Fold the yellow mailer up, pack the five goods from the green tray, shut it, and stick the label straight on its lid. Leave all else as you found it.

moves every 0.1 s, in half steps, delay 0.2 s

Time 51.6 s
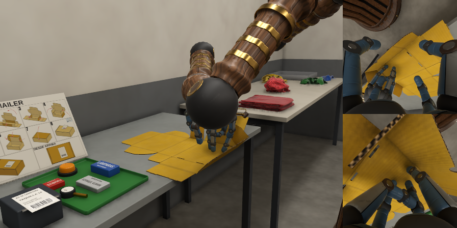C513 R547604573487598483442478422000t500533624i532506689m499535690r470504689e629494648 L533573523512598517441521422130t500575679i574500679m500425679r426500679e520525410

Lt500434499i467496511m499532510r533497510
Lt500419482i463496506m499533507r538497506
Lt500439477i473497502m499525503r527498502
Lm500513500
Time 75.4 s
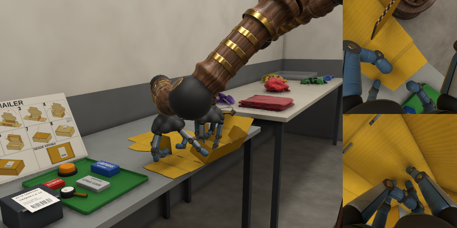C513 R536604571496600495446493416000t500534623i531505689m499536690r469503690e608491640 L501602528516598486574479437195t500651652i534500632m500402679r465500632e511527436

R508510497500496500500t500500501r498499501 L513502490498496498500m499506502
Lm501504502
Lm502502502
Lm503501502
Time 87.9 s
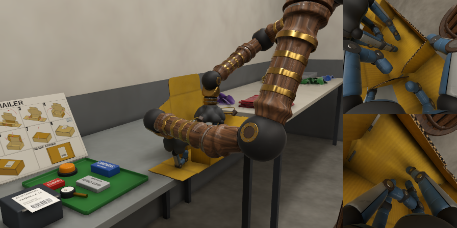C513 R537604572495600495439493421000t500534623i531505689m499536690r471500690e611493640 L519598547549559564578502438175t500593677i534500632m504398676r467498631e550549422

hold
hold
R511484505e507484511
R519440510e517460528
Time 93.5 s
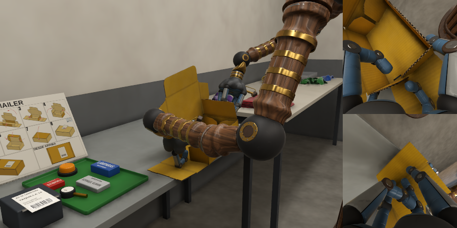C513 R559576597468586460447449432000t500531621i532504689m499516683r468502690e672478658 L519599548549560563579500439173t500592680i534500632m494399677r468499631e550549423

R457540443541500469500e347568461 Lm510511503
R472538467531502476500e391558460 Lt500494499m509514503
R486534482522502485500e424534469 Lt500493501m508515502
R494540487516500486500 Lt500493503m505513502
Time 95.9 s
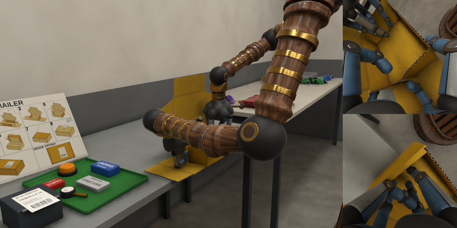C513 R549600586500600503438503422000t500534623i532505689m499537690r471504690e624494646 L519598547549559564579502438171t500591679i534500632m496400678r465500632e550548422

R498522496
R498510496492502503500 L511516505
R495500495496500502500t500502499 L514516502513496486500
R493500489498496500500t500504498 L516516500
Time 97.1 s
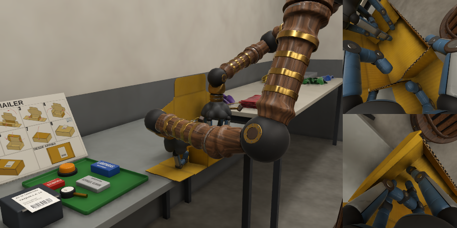C513 R546602582499600499440498420000t500534623i532505689m499536690r471503690e623496644 L519598547548559565580501440171t500590678i534500632m501400678r466498632e552549421

hold
Lt500495501m492501500
Lt500493501m490501501
R502508500 L502508500505498495500t500492501m490503501
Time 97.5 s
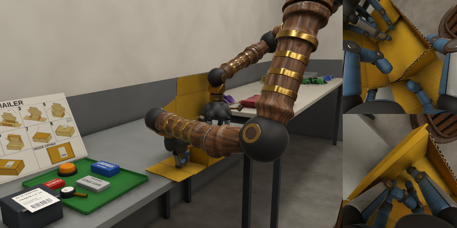C513 R546602582499600499440498420000t500533623i532505689m499536690r471503690e623496645 L520598547548560564580501439170t500593679i534500632m506402678r466500632e551549421

R502518498 L506516499511496491500t500492501m491507501
R502522498500500498500t500501500 L508518499511496491500t500493501m495510502
R500522500t500501499 L508520501509498489500t500494501m500512502
R500522502
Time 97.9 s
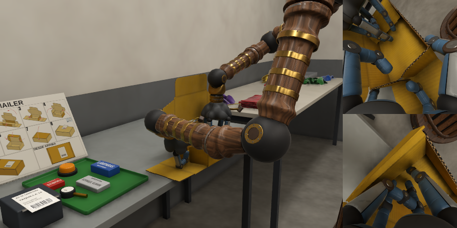C513 R546603582499600499440498420000t500534623i531505689m499535690r470503690e623497644 L519598546548558566580502440171t500590679i534500632m496399678r466499632e553549421

R502522502
hold
hold
Lt500502502m500495500r501500500
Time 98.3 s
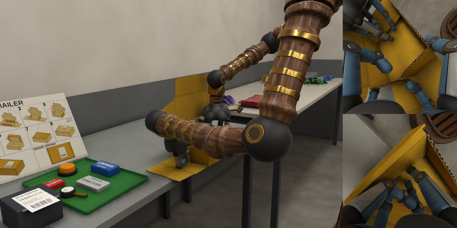C513 R546604582499600498440498420000t500534623i531504689m499534690r471502690e623497644 L519598546547558566581501441170t500590679i534500632m497400678r467499631e553549421

Rt500501500 Lt500501502m500494499r500500501
Lt500499502m499494499r499500500
Lt500502501m499494499r499501500
Lt500504501
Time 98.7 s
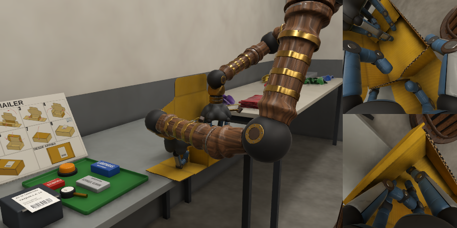C513 R546604582499600498440498420000t500534623i531504689m499534690r471502690e623497644 L519598546547559566581501441177t500592681i534500632m497395678r468498631e552549421

Lt500507500
Lt500510498m500497500
hold
hold
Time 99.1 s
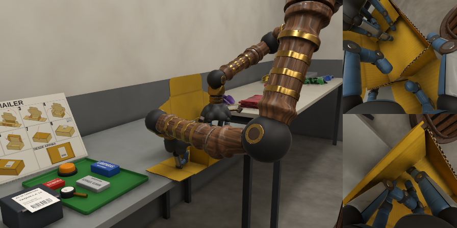C513 R546604582499600498440498420000t500534623i531504689m499534690r471502690e623497644 L519599546547559566581501441189t500598681i534500632m496389677r468498631e552549421

Lt500507499m500501500
L504502496t500506499
L492476481t500507498
L478456464t500508497
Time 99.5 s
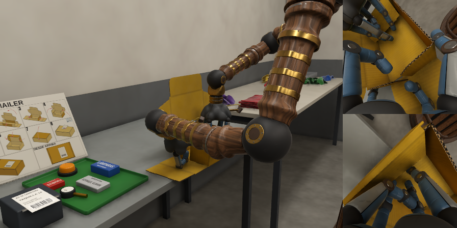C513 R546604582499600498440498420000t500534624i531504689m499534690r471502690e623497644 L519599546547559566581501441195t500607679i534500632m496387677r468498631e553549421

L466450452m501499500
L462456446t500506498m502499500
L461458444m503498500
L471468457
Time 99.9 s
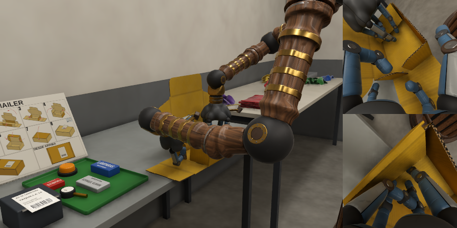C513 R546604582499600498440498420000t500534623i532504689m500535690r471502689e623497644 L515590539549554568581500441195t500617676i534500632m496388677r467499632e552547417

L488486481
hold
L502502502t500499500
hold
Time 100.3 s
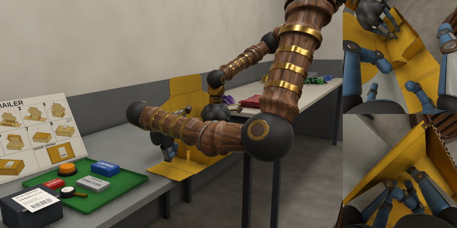C513 R546604582499600498440498420000t500534623i532504689m500534690r471502689e623497644 L508583530550553569581500441195t500620675i534500632m499386676r467499632e550544412

hold
hold
L502504502
hold
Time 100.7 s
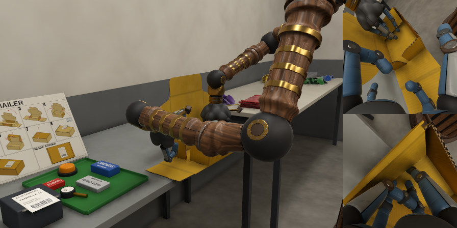C513 R546604582499600498440498420000t500534623i532504689m500534690r471502689e623497644 L509583530550553569581500441195t500619675i534500632m499386677r467499632e550544412

hold
hold
Lt500493504i498500504m501504502r502500504
Lt500458515i494499523m500522510r506499523
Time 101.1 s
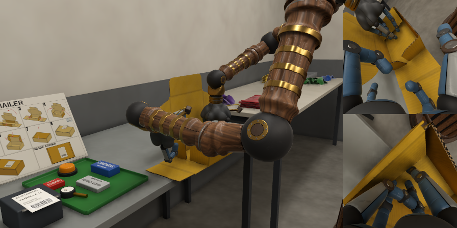C513 R546604582499600498440498420000t500534623i532504689m500534690r471502689e623497644 L509584531550553569581500441195t500619675i534500632m499386677r467499632e550545412

Lt500419514i493497545m500549514r507499543
Lt500391495i504495548m499570511r496498548
Lt500399472i501496530r495498532
Lm500530500r501499512
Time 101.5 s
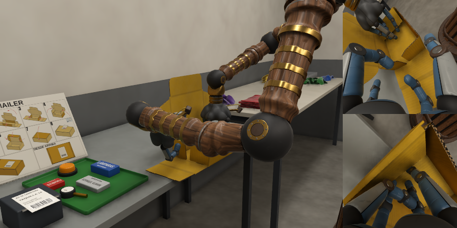C513 R546604582499600498440498420000t500534624i532504689m500534690r471502689e623497644 L509584531550553569581500441149t500576691i530499659m500407686r471498658e550545412

Lt500474484i495499502m500511499r506500501
Lt500491493m500511498r504500500
Lt500493494
Lt500504502
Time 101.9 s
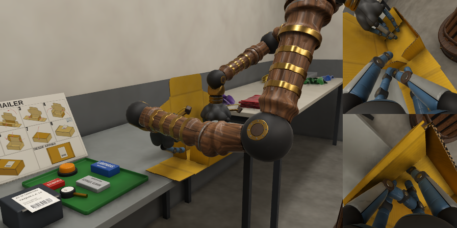C513 R546604582499600498440498420000t500534623i532504689m500534690r471502689e623497644 L509584531550553569581500441000t500476664i533495690m499459691r467497689e550545412

Lt500504502
Lt500504502m500503500
Lt500505501
hold
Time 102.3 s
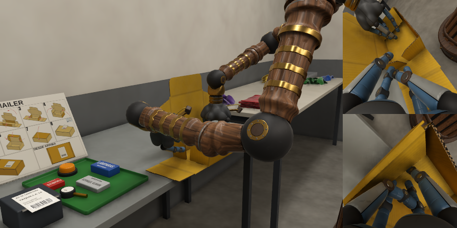C513 R546604582499600498440498420000t500534624i532504689m500534690r471502689e623497644 L509584531550553569581500441000t500476663i532495690m499466690r468497690e550545412

Lt500501497
Lt500496492
Lt500494490
Lt500493487
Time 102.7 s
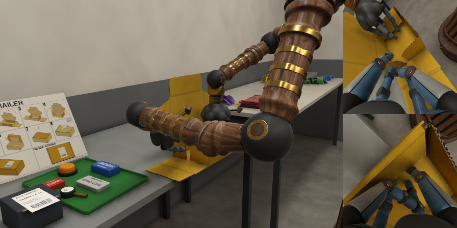C513 R546604582499600498440498420000t500534623i532504689m500534690r471502689e623497644 L509584531550553569581500441000t500480663i532495690m499468690r468497690e550545412

Lt500492486
Lt500493485
Lt500493484
Lt500494484
